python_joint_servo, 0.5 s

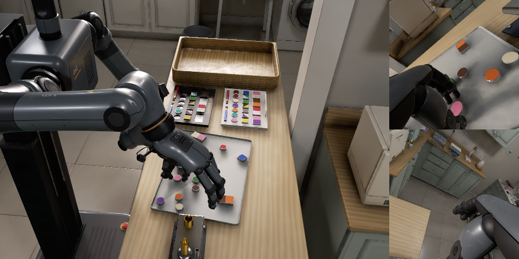R joints 40 123 -34 92 -71 63 -163, 503 -486 451, 0 0 -100, 94 -35 0, 96, tips 17 -13 122, 29 106 123, 6 107 125, -18 107 121. L joints 26 20 -75 106 -11 -87 84, 426 -65 23, 5 0 -100, -100 0 -5, 31, tips 17 -23 124, 26 -71 125, 6 -71 124, -13 -40 66. Torso joints 695. Base. Camera 534 -1025 1033, -4 77 -63, 100 7 2
right.servo_j([0.699, 2.154, -0.586, 1.603, -1.232, 1.101, -2.839])
right.gripper.move(0.096)
right.move_thumb(0.017, -0.013, 0.122)
right.move_index(0.029, 0.106, 0.123)
right.move_middle(0.006, 0.107, 0.125)
right.move_ring(-0.018, 0.107, 0.121)
left.servo_j([0.451, 0.344, -1.317, 1.854, -0.186, -1.520, 1.462])
left.gripper.move(0.031)
left.move_thumb(0.017, -0.023, 0.124)
left.move_index(0.026, -0.071, 0.125)
left.move_middle(0.006, -0.071, 0.124)
left.move_ring(-0.013, -0.040, 0.066)
torso.move(0.695)
base.move(0.000, 0.000, 0.000)

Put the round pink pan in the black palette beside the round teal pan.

right.servo_j([0.698, 2.152, -0.584, 1.602, -1.233, 1.102, -2.838])
left.servo_j([0.450, 0.343, -1.319, 1.846, -0.188, -1.511, 1.466])
left.gripper.move(0.007)
left.move_thumb(0.017, -0.027, 0.124)
left.move_index(0.025, -0.065, 0.125)
left.move_middle(0.006, -0.066, 0.124)
